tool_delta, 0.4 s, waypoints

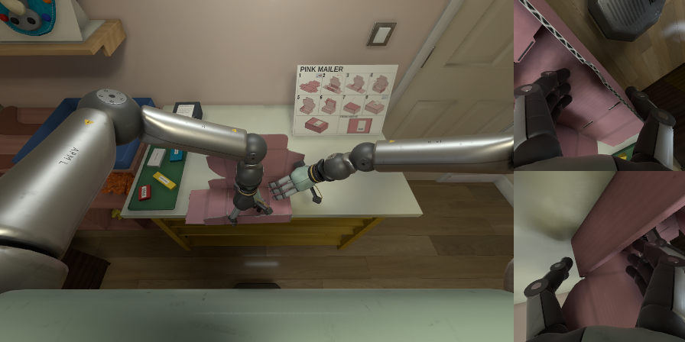R 93 648 392, -58 78 22, -66 -29 -70, 84, tips 0 -51 145, 23 55 146, 0 51 146, -23 50 146. L -44 683 291, -10 99 -11, -67 -15 -72, 84, tips 0 50 145, 23 -50 146, 0 -52 145, -23 -51 146. Base. Head 0 55. Camera 710, 0 82 57, 100 0 0

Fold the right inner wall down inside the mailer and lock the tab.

R503497500513514514492t500505500i500495501m500497500r500497500 L501506515492500501499t500499501i500503501m500502501r500503501 B500500500 E499500
